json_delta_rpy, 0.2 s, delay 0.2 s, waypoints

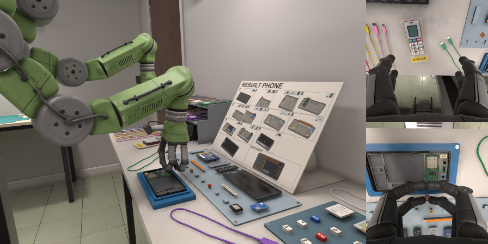R 399 -60 31, -14 6 -99, -1 100 6, 0, tips 18 -7 130, 18 6 130, -18 10 131, -18 -10 131. L 431 290 173, 0 0 -100, 0 -100 0, 126, tips 18 74 147, 18 -74 147, -18 -74 147, -18 74 147. Base. Camera 207 -693 303, 34 92 -19, 93 -36 -5

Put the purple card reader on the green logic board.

{"right": {"position": {"x": -31.5, "y": 17.0, "z": -7.0}, "rotation": {"roll": 2.6, "pitch": -0.6, "yaw": 0.0}, "thumb": {"thumb_x": 0.0, "thumb_y": 0.9, "thumb_z": -1.0}, "index": {"index_x": 0.0, "index_y": -2.0, "index_z": -0.8}, "middle": {"middle_x": 0.0, "middle_y": -5.3, "middle_z": -2.9}, "ring": {"ring_x": 0.0, "ring_y": 4.9, "ring_z": -2.9}}, "left": {"position": {"x": 0.7, "y": 0.2, "z": 0.2}, "rotation": {"roll": 0.0, "pitch": -0.1, "yaw": 0.0}}, "base": {"forward": 0.2, "left": -0.1, "turn_left": 0.0}}
